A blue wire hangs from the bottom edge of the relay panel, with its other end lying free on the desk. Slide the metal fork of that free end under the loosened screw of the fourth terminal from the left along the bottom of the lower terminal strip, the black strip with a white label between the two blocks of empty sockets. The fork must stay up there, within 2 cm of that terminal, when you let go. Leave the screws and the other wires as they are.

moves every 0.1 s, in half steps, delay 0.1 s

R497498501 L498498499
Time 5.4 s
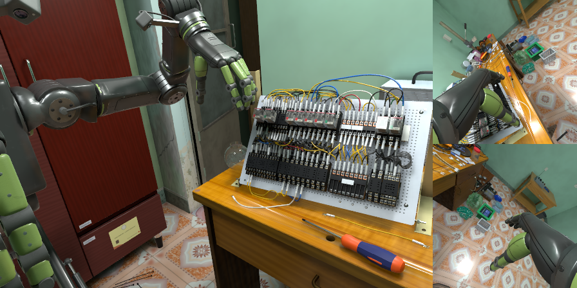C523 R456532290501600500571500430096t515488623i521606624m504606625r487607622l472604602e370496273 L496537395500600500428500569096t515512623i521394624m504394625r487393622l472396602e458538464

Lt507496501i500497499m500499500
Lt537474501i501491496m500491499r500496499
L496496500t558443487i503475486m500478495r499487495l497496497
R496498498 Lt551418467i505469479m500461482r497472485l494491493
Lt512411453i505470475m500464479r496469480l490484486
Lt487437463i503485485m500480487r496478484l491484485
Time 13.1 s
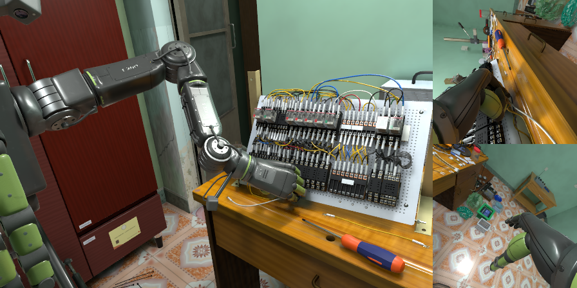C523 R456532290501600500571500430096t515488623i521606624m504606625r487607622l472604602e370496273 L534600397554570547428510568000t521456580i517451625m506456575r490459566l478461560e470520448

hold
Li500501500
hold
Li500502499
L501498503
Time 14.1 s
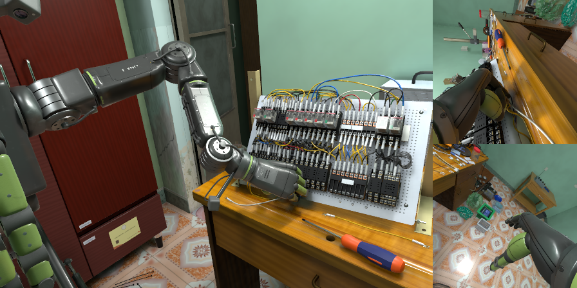C523 R456532290501600500571500430096t515488623i521606624m504606625r487607622l472604602e370496273 L535601397555570545430510571000t521457580i518455624m506456575r490459566l478461560e469521449

L503496497499520497500
L502496496500520500500t500499500
L502496496500520500500
L500494496500520500500i499496501
L500494496500520500500
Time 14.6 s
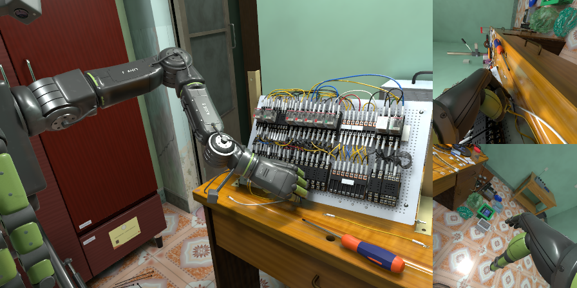C523 R456532290501600500571500430096t515488623i521606624m504606625r487607622l472604602e370496273 L537601396563570534444510582000t521457580i518455623m506456575r490459566l478461560e464526457

L499492493498520499500
L499492493498520499500i499495501
L498494495500518500500e474550528
L498494495500516500500
L498494495501514498500i499494502
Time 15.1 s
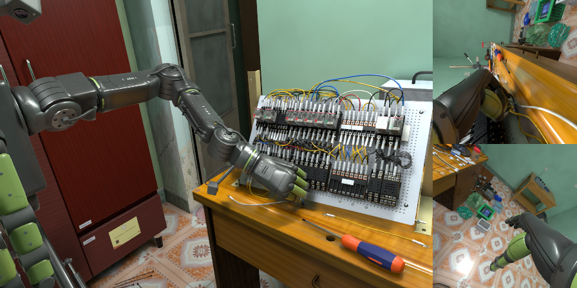C523 R456532290501600500571500430096t515488623i521606624m504606625r487607622l472604602e370496273 L537601394568570523459510591000t521456580i518455623m506456575r490459566l478461560e458537464

L499492493499514497500
L499492493498514499500
L498496499500500500500i499493502
L497498501500496500500i499492502
hold
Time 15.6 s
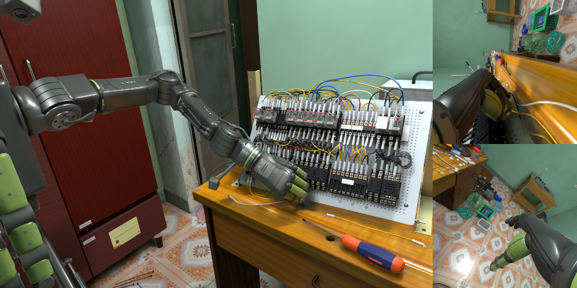C523 R456532290501600500571500430096t515488623i521606624m504606625r487607622l472604602e370496273 L537600394570570518466510593000t521456580i518455624m506456575r490459566l478461560e456539465

hold
Li498492502
L499496497
Li498491502
L499496497500494500500
L496498498502482501500i498491502
L497500501502470501500i498490502
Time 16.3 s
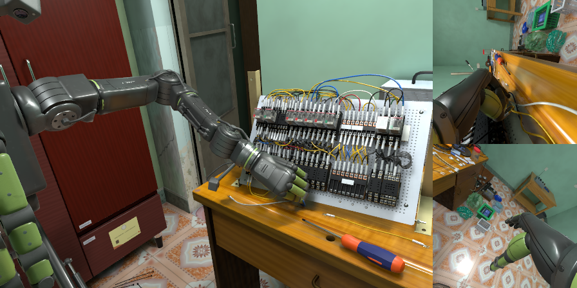C523 R456532290501600500571500430096t515488623i521606624m504606625r487607622l472604602e370496273 L537600394569570520463510592000t521456580i517454624m506456575r490459566l478461560e458537464

L499498502500466500500i498490502e558400434
L498498499500468500500i498490502
L500498500500466500500
L502500501500466500500
L500498500500470500500
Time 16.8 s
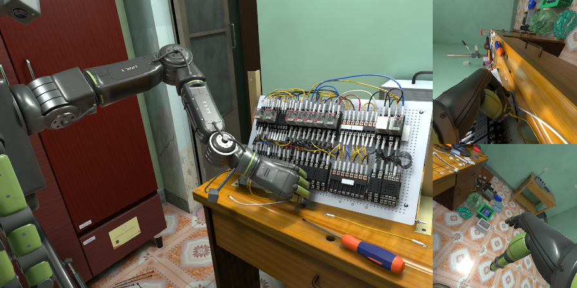C523 R456533290501600500571500430096t515488623i521606624m504606625r487607622l472604602e370496273 L537601394560570539438510577000t521456580i517450625m506456575r490459566l478461560e470520448

L499498502500478500500
hold
hold
hold
L499498502
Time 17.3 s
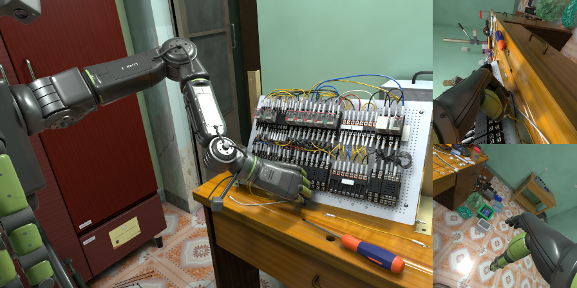C523 R456532290501600500571500430096t515488623i521606624m504606625r487607622l472604602e370495273 L537601395554570546428510569000t521456580i517449625m506456575r490459566l478461560e472519444

L501502503i499494501
L503504503i499494501
L503504503i499494501
L501502503i499494501
L500500504i499494501
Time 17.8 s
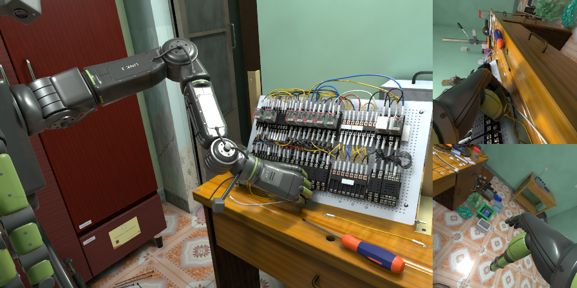C523 R456532290501600500571500430096t515488623i521606624m504606625r487607622l472604602e370495273 L538602396554570546428510569000t521456580i517449625m506456575r490459566l478461560e472519444

L500500504i499494501
L500502504
hold
L499500502
L501502503i499495501
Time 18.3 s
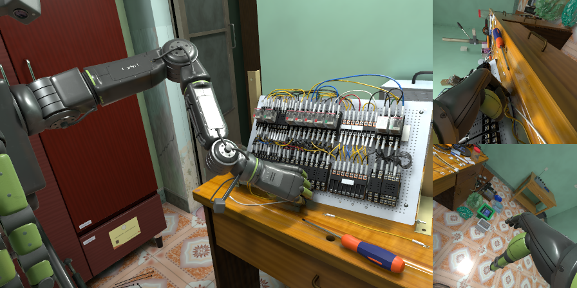C523 R456532290501600500571500430096t515488623i521606624m504606625r487607622l472604602e370495273 L538603396555570546428510569000t521456580i517449625m506456575r490459566l478461560e472519444

L501502503
L498498499i499494501
Li499493501
L497498501
hold
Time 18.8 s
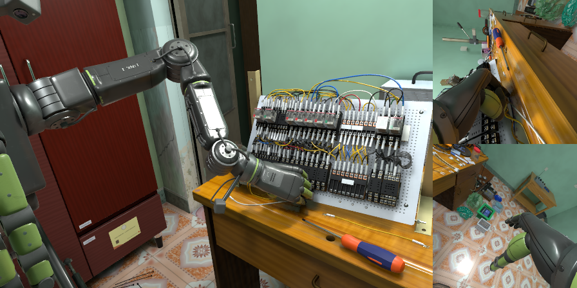C523 R456532290501600500571500430096t515488623i521606624m504606625r487607622l472604602e370495273 L538603396555570546428510569000t521456580i517450625m506456575r490459566l478461560e472519444

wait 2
Li499495501
L500496500500506500500i499494501
L503496499501514498500
L503496499501518498500i499495501
L503496497500518500500
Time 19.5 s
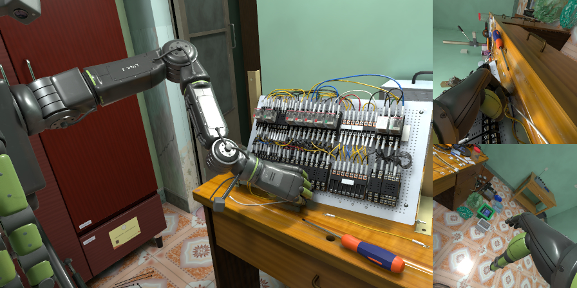C523 R456532290501600500571500430096t515488623i521606624m504606625r487607622l472604602e370495273 L538603396558570543433510574000t521456580i517450625m506456575r490459566l478461560e470520447

L502496496500518500500
L500496496500520500500i499493501
L499496497500520500500i499492502
L501496498498520499500
L499496497498520499500
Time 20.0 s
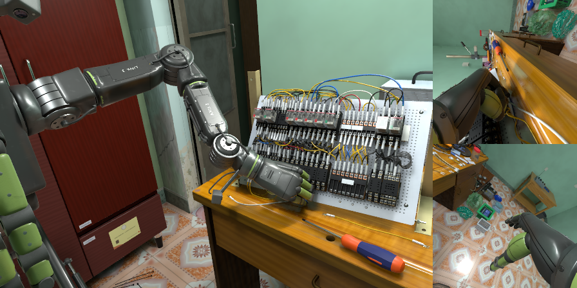C523 R456532290501600500571500430096t515488623i521606624m504606625r487607622l472604602e370496273 L539602395564570532447510584000t521456580i517451625m506456575r490459566l478461560e466524454

L499496497500518500500i499493501
L501494498500518500500
L501494498500518500500
L501494498500516500500t499501500
L499494497498514499500i499492501e481534522
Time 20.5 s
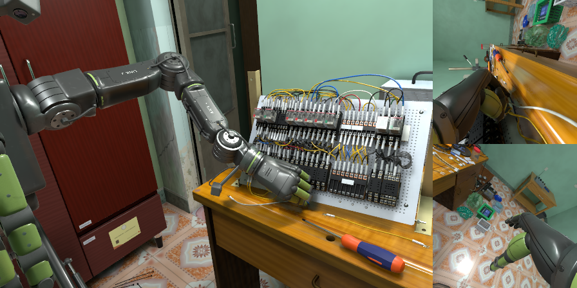C523 R456532290501600500571500430096t515488623i521606624m504606625r487607622l472604602e370496273 L539602394568570521462510592000t521455580i517450625m506456575r490459566l478461560e462529460

L498496495498514499500i499493501
L496494494500514500500e480540520
L496492494500514500500
L496492494498512499500
L497494497499508497500
